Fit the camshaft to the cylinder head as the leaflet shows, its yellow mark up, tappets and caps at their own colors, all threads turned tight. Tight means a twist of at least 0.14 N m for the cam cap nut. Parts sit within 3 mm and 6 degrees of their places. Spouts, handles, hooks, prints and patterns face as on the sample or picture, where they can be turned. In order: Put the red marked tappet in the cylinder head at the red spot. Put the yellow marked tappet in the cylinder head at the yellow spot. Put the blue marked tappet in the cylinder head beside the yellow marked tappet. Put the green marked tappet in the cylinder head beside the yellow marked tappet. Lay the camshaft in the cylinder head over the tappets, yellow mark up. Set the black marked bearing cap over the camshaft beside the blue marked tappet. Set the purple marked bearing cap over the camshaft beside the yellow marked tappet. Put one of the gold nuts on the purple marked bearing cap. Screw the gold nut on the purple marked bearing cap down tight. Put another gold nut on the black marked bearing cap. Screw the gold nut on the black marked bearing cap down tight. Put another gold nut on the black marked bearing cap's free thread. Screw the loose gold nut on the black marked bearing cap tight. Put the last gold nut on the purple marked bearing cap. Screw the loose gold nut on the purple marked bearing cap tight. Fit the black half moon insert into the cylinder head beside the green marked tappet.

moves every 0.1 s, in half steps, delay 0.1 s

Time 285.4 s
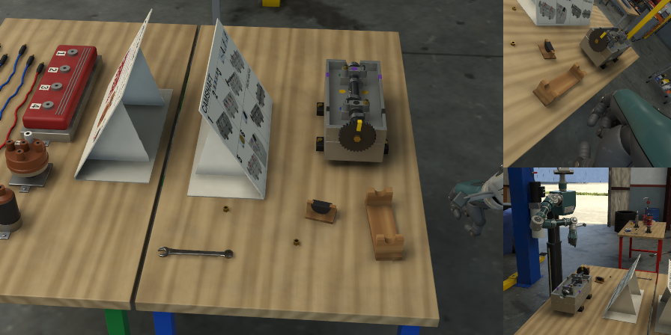C540 R602781530500600500469500595012t517528607i518566608m506544574r490540566l478539559e668726561

B526553500
B523547501
B519538500
B514528500
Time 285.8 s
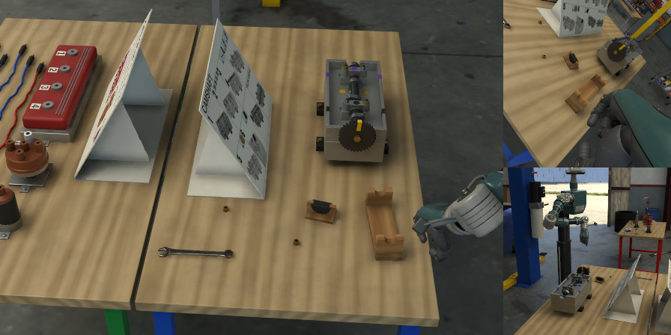C540 R583781515500600500469500595012t517528607i518566608m506544574r490540566l478539559e651725547

B507515500
B503505500
B504501500
B510502500
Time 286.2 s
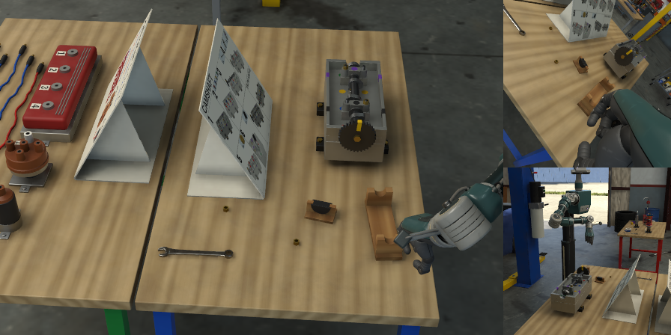C540 R579781511500600500469500595012t517528607i518566608m506544574r490540566l478539559e647725544

B517506500
B524509501
B530511501
B535513500
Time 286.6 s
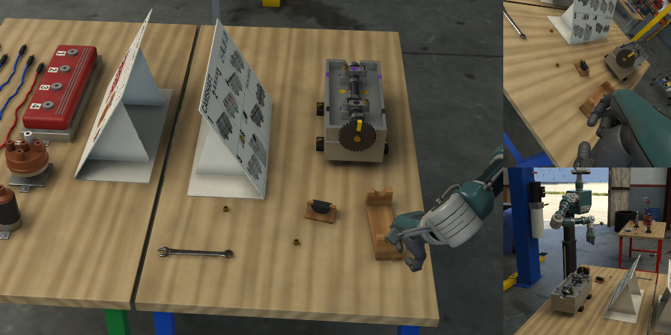C540 R571781512500600500469500595012t517528607i518566608m506544574r490540566l478539559e637726545

B539514499
B543515500
B547516500
B550518500
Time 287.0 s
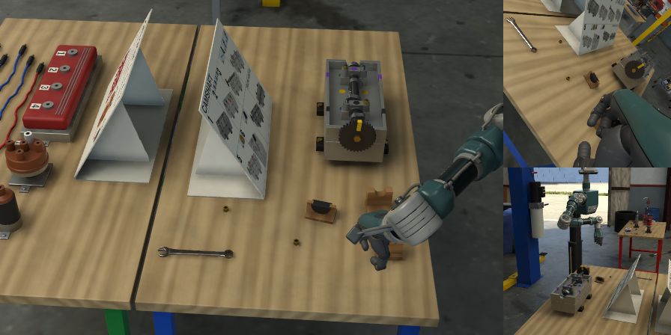C540 R553781513500600500469500595012t517528607i518566608m506544574r490540566l478539559e618726546

B553519500
B556520501
B557520500
B558520500
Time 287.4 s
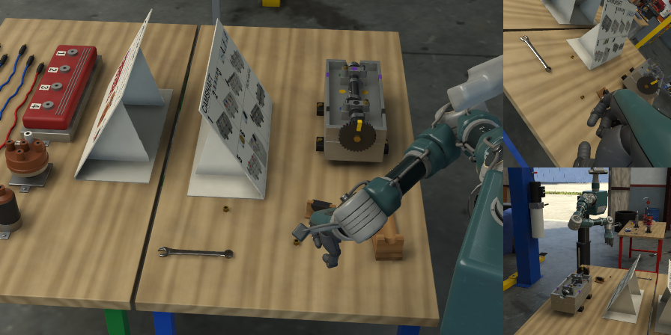C540 R528781515500600500469500595012t517528607i518566608m506544574r490540566l478539559e593726548

B558520500
B558520500
B557520500
B556520500
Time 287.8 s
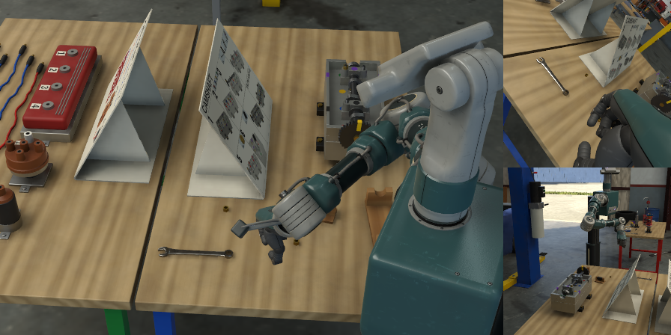C540 R502781517500600500469500595012t517528607i518566608m506544574r490540566l478539559e568726550

B554519500
B551518500
B547516500
B543515500
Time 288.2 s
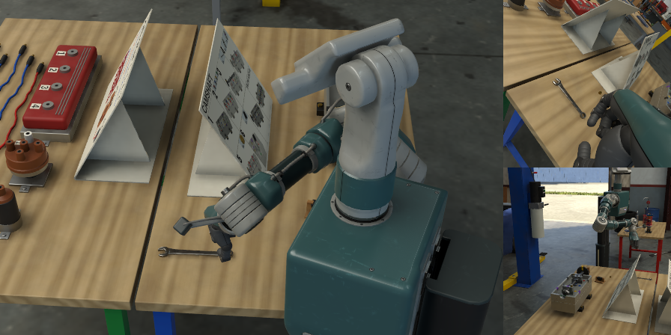C540 R479781519500600500469500595012t517528607i518566608m506544574r490540566l478539559e545726552

B538513500
B534512500
B528510500
B523508500
